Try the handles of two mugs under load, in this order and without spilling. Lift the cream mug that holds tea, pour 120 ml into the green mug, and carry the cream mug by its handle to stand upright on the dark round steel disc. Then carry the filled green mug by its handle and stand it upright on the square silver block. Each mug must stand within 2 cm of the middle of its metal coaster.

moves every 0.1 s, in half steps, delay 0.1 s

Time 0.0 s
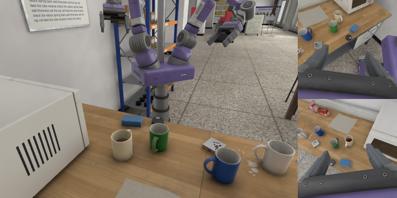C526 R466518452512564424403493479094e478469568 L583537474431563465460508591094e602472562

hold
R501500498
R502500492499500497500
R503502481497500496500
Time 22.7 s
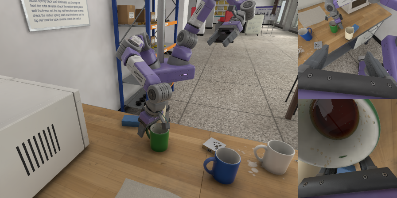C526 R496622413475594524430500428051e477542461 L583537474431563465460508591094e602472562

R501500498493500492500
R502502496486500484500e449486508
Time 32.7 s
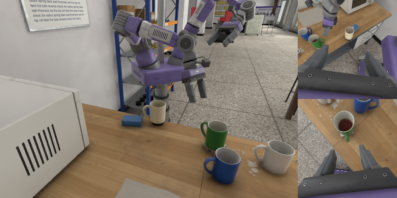C526 R553584416524592468420500440060e474513468 L583537474431563465460508591094e602472562

hold
hold
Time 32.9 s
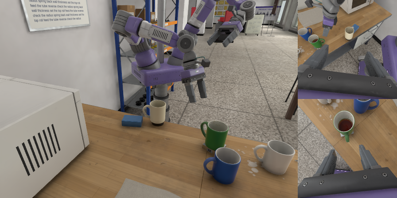C526 R553584416524592468420500440060e474513468 L583537474431563465460508591094e602472562

done
